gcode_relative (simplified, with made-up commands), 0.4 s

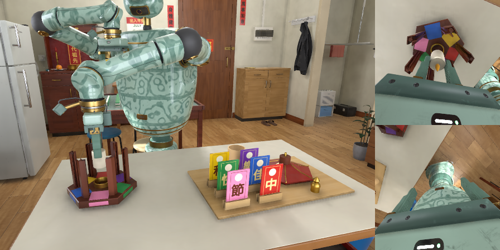R 285 -17 336, 0 0 -100, 0 -100 0, 110. L 572 156 131, 0 0 -100, -73 -68 1, 37. Base. Camera 1059 694 403, -86 -43 -28, -45 89 0

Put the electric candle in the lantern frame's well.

T2 G91 G1 X0.3 Y-0.2 Z-22.4 A0.0 B0.3 C0.2 S31.9
